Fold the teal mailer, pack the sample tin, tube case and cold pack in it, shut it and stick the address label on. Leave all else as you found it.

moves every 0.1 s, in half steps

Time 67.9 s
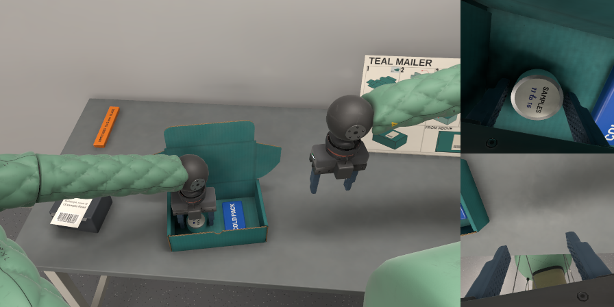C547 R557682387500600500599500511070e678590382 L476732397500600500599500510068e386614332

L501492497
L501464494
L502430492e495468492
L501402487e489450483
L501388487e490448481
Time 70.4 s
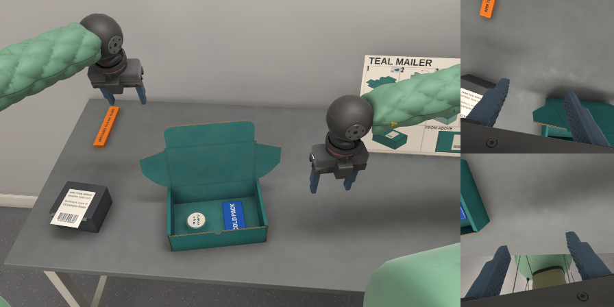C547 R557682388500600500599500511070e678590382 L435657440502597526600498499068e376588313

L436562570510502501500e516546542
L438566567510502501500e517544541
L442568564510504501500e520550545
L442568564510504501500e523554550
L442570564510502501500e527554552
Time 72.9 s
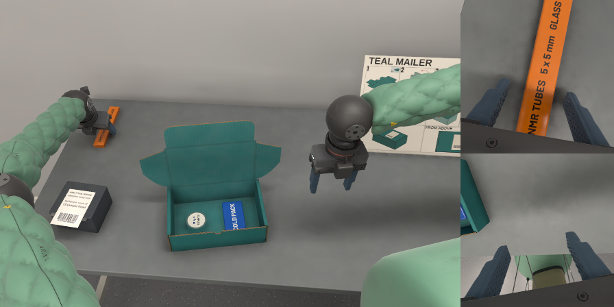C547 R557682388500600500599500511070e678589381 L391731489504590544600499492068e399638344

hold
hold
L503494498500500500465
hold
hold
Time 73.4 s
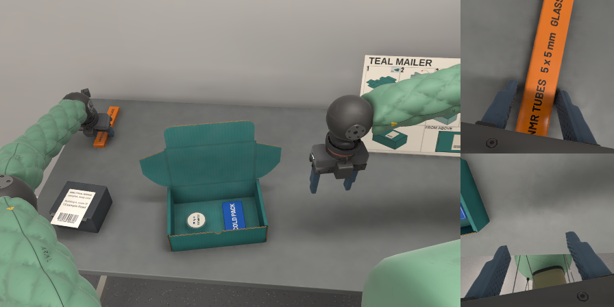C547 R557682388500600500599500511070e678589381 L391732488504590544600499492049e400639344

L501494497
L501488497
L502464496
L504432495501500502496
L512404485e487454499
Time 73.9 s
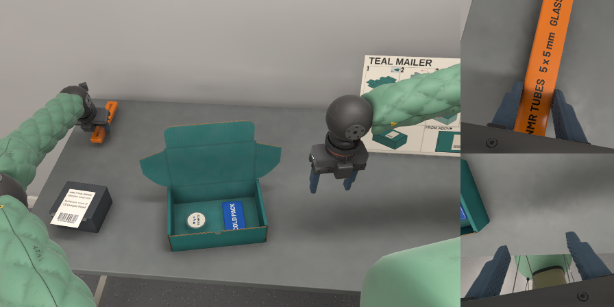C547 R557682388500600500599500511070e678589381 L391726488504590544600500492035e397635342

L524392475500502500500e479444490
L534390461500508500500e470442476
L545400452498516501500
L552410444498522501500
L559414440499524498500
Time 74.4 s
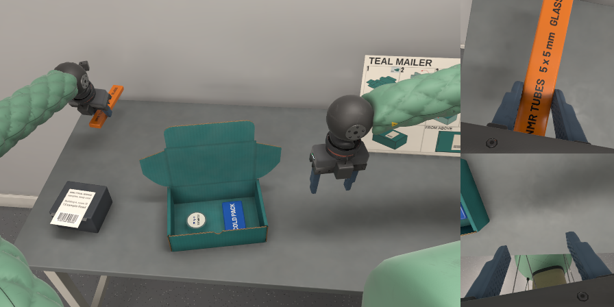C547 R557682387500600500599500511070e678589381 L402698477508590543598501481035e385618331

L559416437499526498500e474468467
L558414436497526499500e479468471
L561410436498526501500e481468472
L561414436500524500500e484474475
L561414436500526500500e485474474
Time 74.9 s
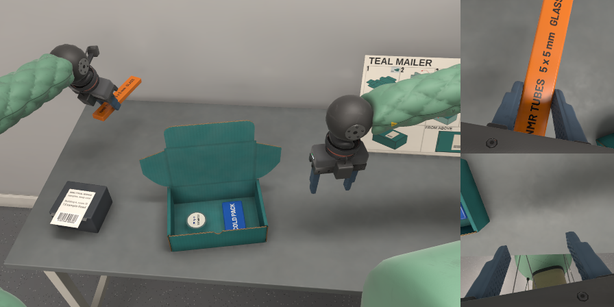C547 R557682387500600500599500511070e678590381 L417677461517590540591501460035e376607318

L559416437497526499500e490480481
L559414437497526499500e491476479
L561416436499526498500
L562414433500526500500
L565420431498524501500
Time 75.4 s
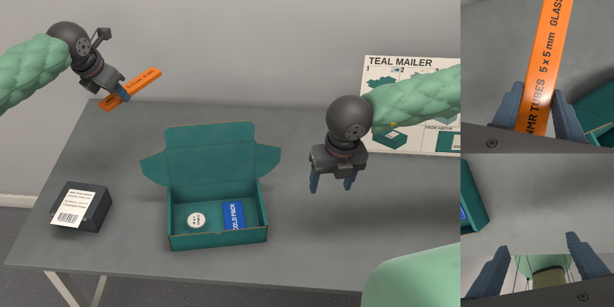C547 R557682387500600500599500511070e678590381 L432656444525590535580501440035e371600308

L569432426498524501500e496480486
L573446421497526499500e496484486
L578464415497526499500e495494489
L581482411500526500500e494500487
L581492411500526500500e496500491
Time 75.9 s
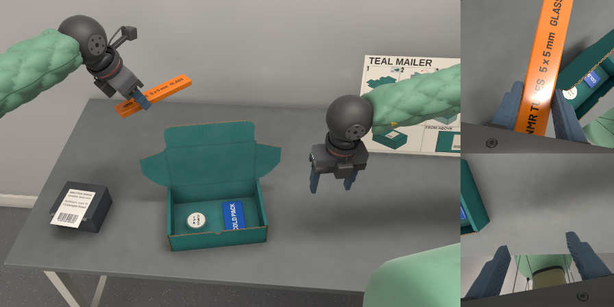C547 R557682387500600500599500511070e678589382 L451647423531591528565502424035e368595300

L584496409497526499500e497504495
L584496409497526499500e499502498
L582502410497526499500
L577520416500524500500
L573542421500526500500
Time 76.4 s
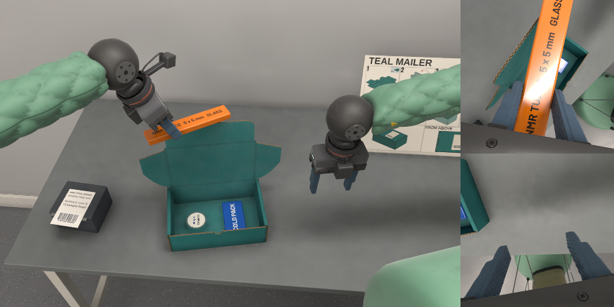C547 R557682387500600500599500511070e678590382 L471649401536591520547501412035e366596296

L553572439497526499500e502528518
L536594457497526499500e503536522
L522604476500524500500e505544526
L517612479500524500500e506550527
L512612482498524501500e512546533
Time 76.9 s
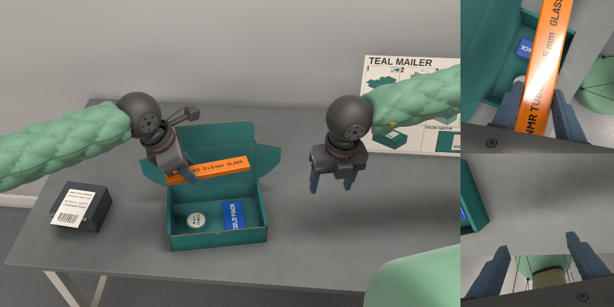C547 R557682388500600500599500511070e677590382 L478675392539591510525500403035e366605299

L512608485500524500500e511548531
L513612487500522500500e513552534
L510606493500518500500e518550538
Re493500504 L507592510e519544540
L503568522501504502500e522534541
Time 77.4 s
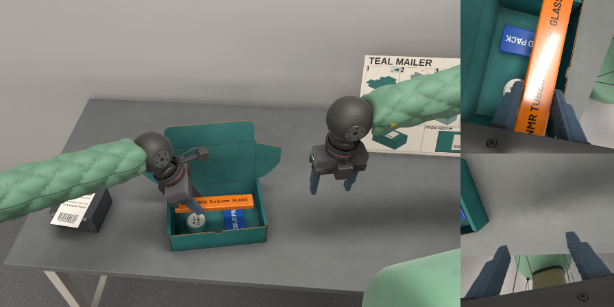C547 R557682388500600500599500511070e678590381 L480703392540591504510499401035e369617306

L502530518e517516530
hold
hold
hold
hold
